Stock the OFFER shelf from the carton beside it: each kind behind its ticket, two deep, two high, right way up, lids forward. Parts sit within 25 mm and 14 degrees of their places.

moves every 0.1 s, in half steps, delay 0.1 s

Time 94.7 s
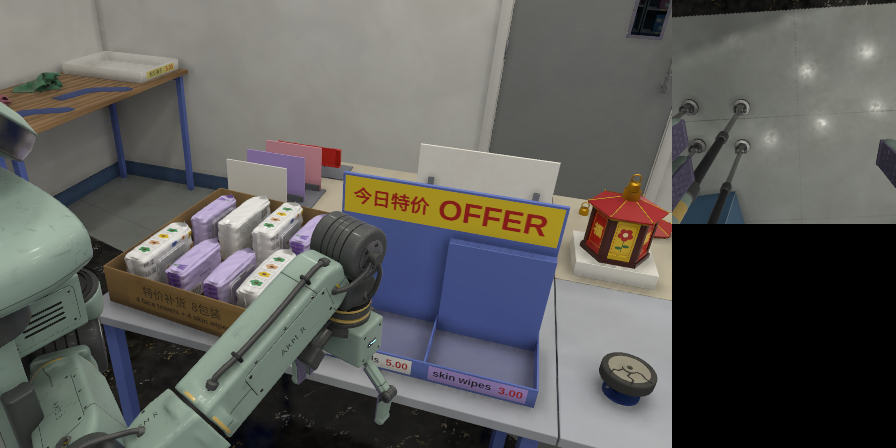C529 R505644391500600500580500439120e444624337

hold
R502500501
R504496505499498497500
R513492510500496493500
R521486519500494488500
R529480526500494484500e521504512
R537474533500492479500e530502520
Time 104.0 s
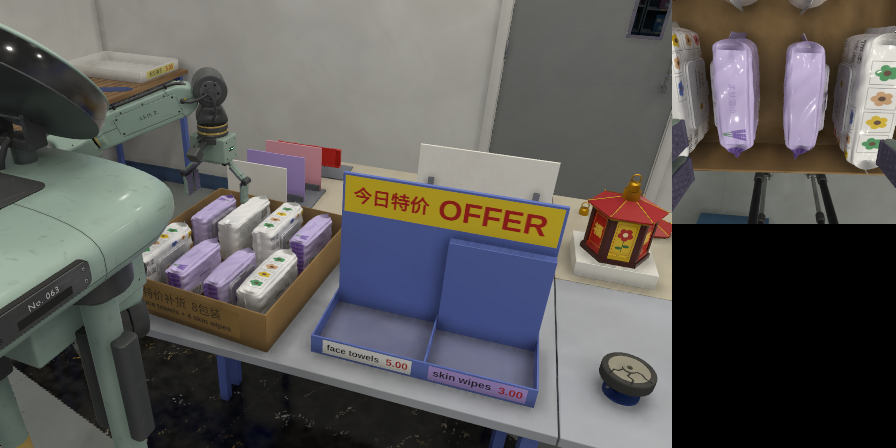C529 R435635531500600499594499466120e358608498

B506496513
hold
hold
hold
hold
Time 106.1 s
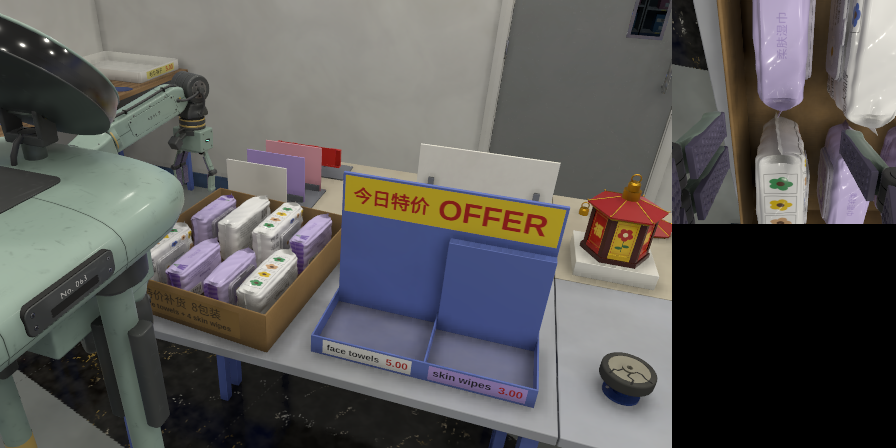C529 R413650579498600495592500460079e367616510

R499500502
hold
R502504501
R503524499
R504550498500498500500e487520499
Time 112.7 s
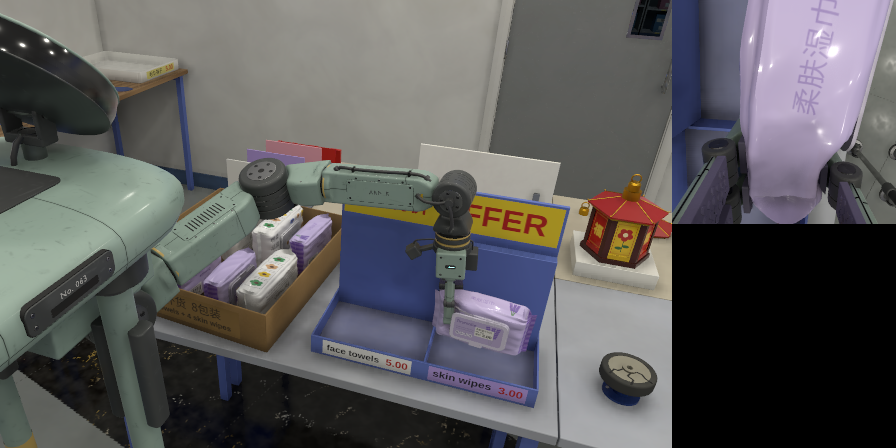C529 R561669466509600497475499403033e470616496

R504586505e497540517
R501572503e498534515
R498550496e498524511
R496534491498500499528e496514507
R498516492e498506503
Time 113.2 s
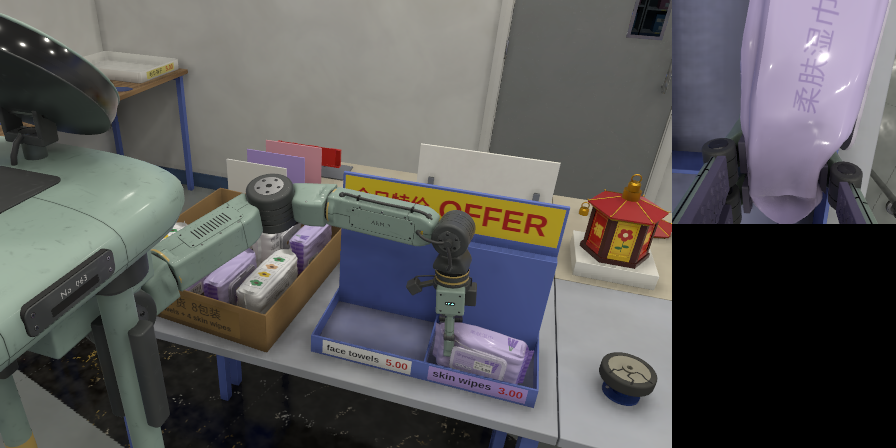C529 R561684465509599496475499403037e470624498

R498504496e498504503
R498500499501500498500
R500500500
hold
hold
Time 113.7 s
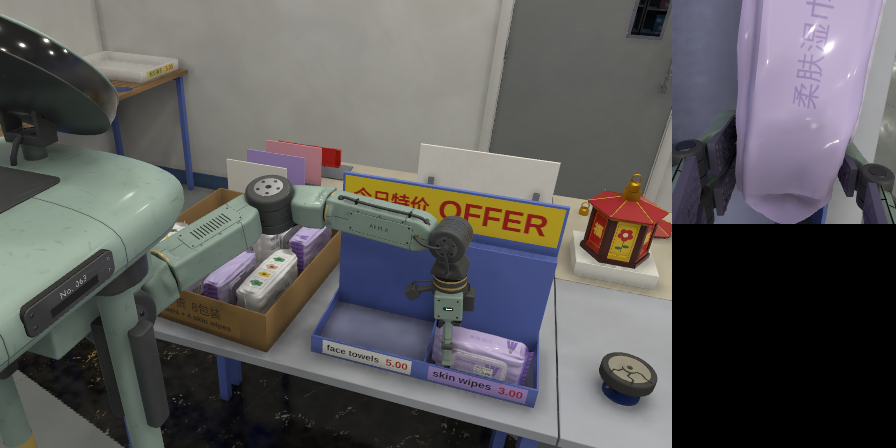C529 R561684465510599497475499403061e470624499

hold
hold
hold
hold
hold
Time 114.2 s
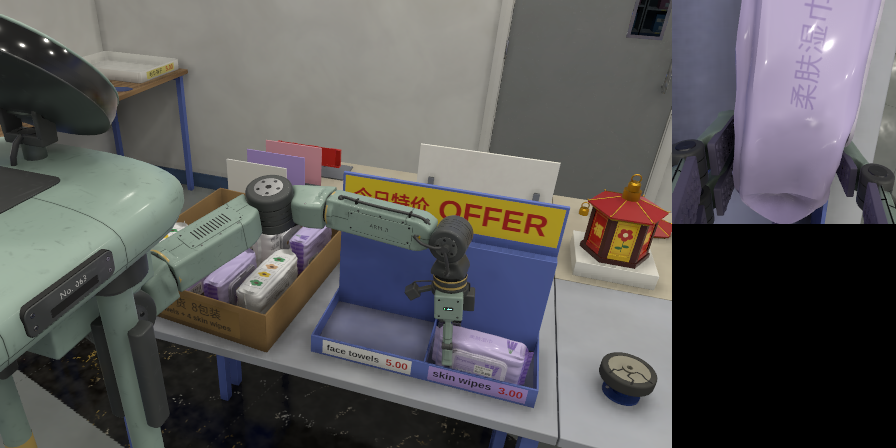C529 R561684465510599497475499403061e470624499

R499476502
R496448502
R494420499e492460493
R487408495500502500518e488452493
R464404495499508502500e475452504
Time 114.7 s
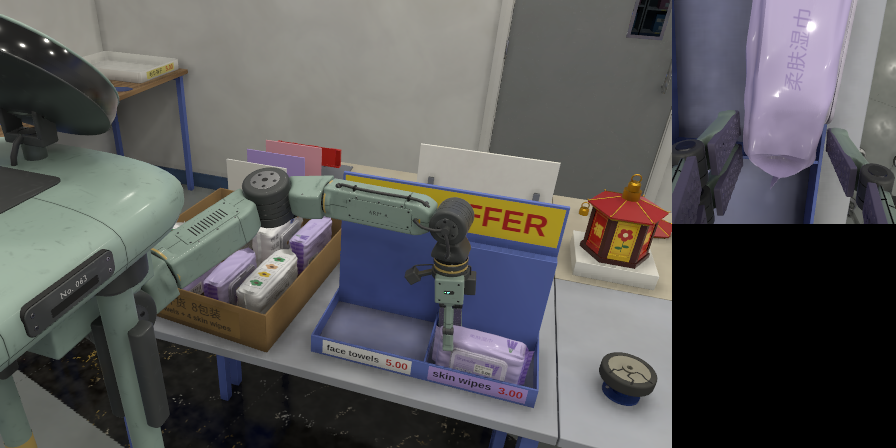C529 R559670465510599497475499403061e469617498

R435412502501516503500e454456520
R408438523502526504500e430468541
R389466545501536505500e410482557
R378484559500540507500e401496560
R376488563502542508500e395502555
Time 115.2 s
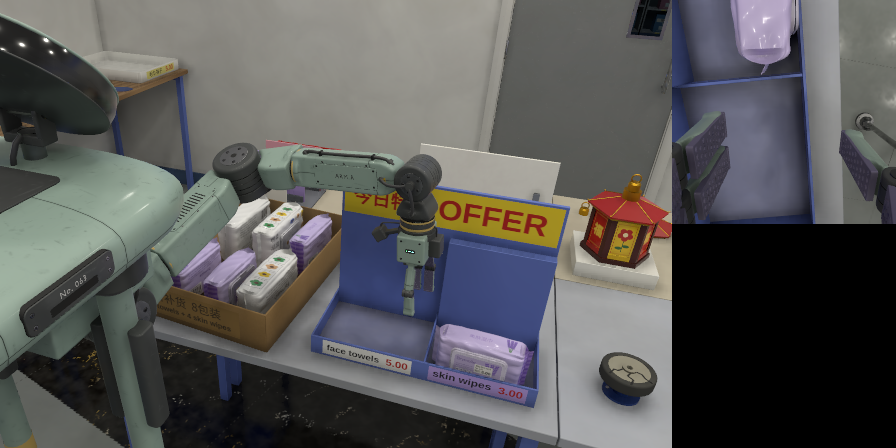C529 R535656472507600496452500412079e449610509

R380488560503540506500e397506547
R380490560503540506500e394510540
R380490560503540506500e393514533
R379490566503542506500e390516527
R390488575504544505500
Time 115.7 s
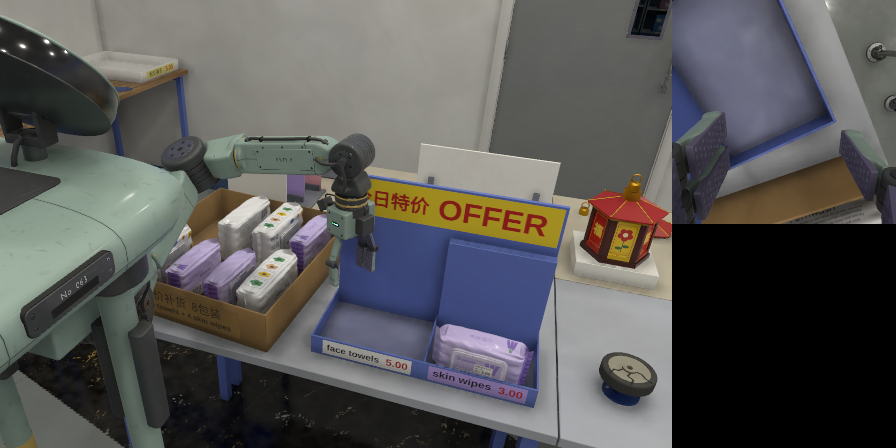C529 R505652488502600498424500435079e421613519

R399490587506546506500e396508509
R418492603506548506500e409496498
R437494614506548506500e424486491
R461496628507548504500e451490493
R485498630508546502500e480500498
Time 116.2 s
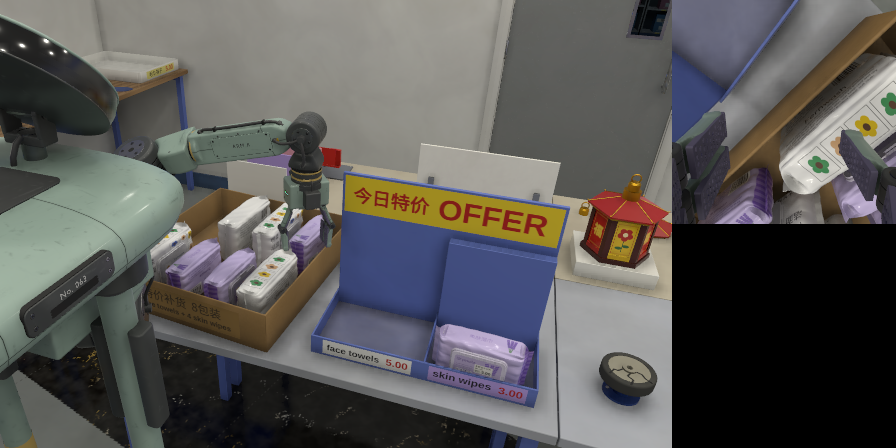C529 R485650519499600503403500477079e399613519

R507500633508544502500e509512505
R518502637509542501500e532516509
R524500634507540500500e539514509
R526502635507540500500e547512506
R527502633508540498500e553510505
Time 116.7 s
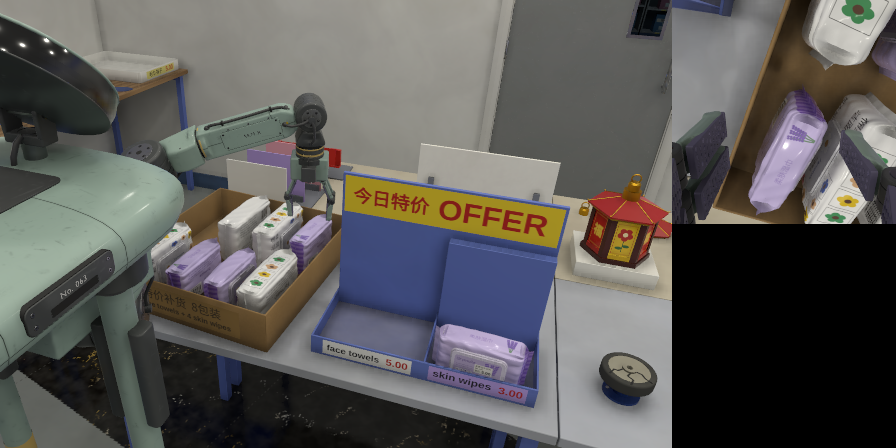C529 R490650553501600508401500514079e406616521

R527502633508540498500e562506501
R526502628508538498500e568504498
R524502615508534498500
R519502587508526498500
R513500561506518497500
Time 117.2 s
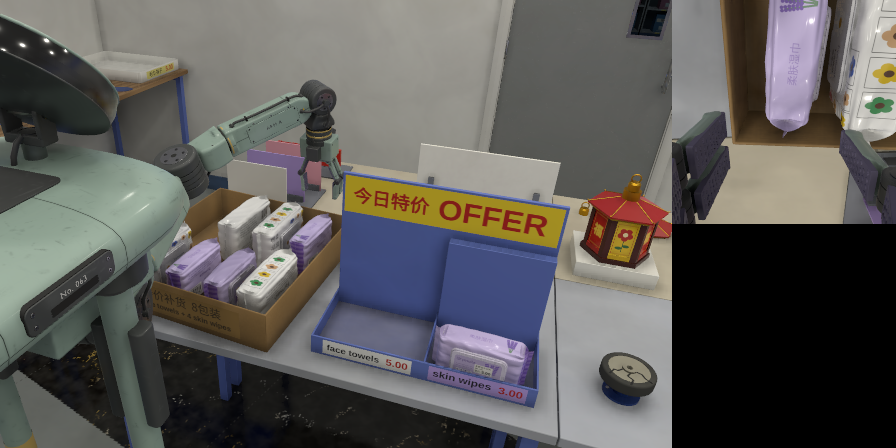C529 R495650580505599511409500541079e424618520

R508500530505510499500
hold
R503502502
hold
hold
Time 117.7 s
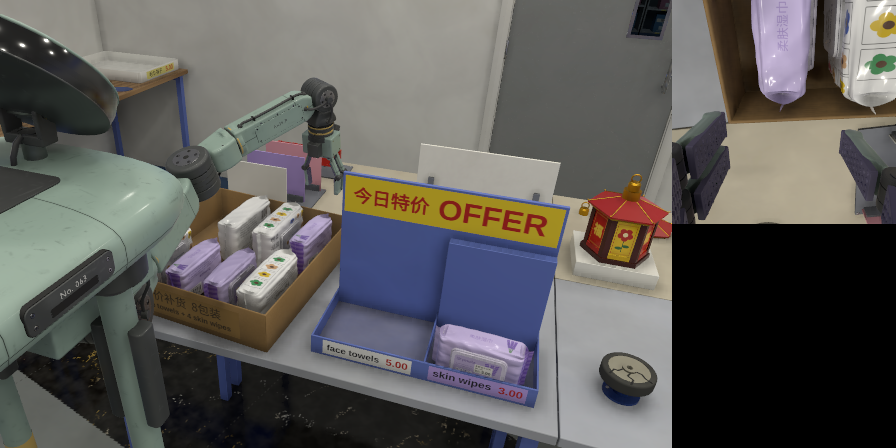C529 R496650583506599513411500545079e427618519

hold
hold
R500524500500498500500
R498552499500496500500
R497580501500496500500e470538515
R498590499500496500500e473538515
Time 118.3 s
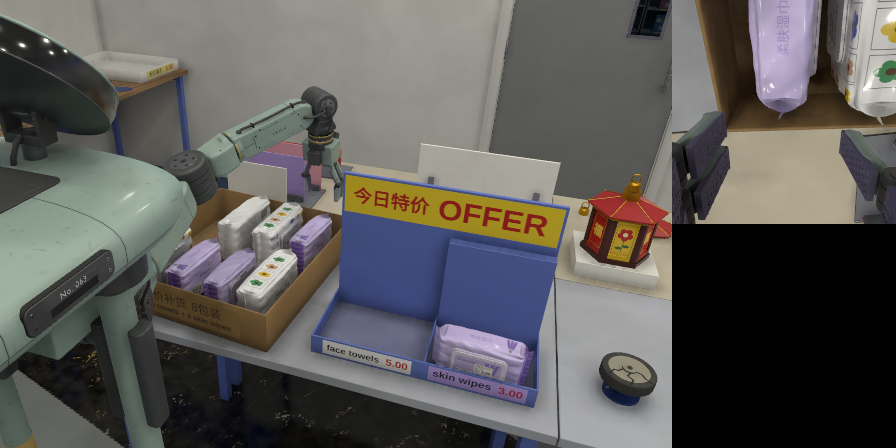C529 R496660584506599513410500543079e424623521

R497588498
R498580499
R500570500
R500562500500500500460
R500554500498500499460
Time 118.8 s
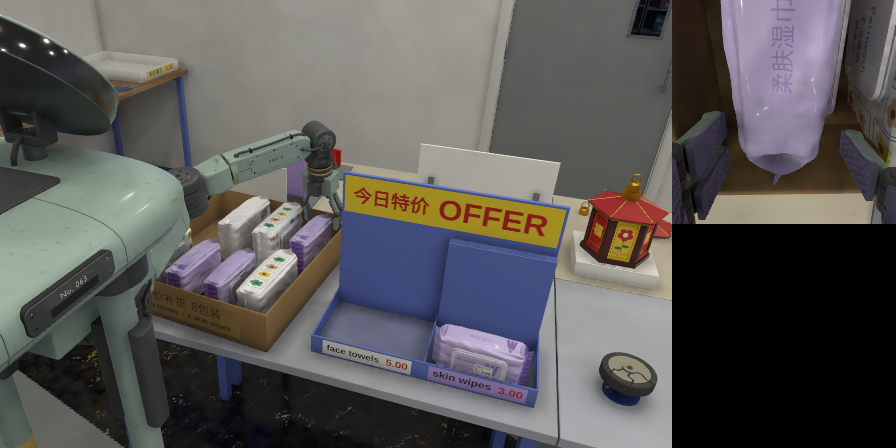C529 R495681583506599513409500542076e419633524

R500542500500500500460
R500526500500500500460
R500508500500500500460
R500500500
hold
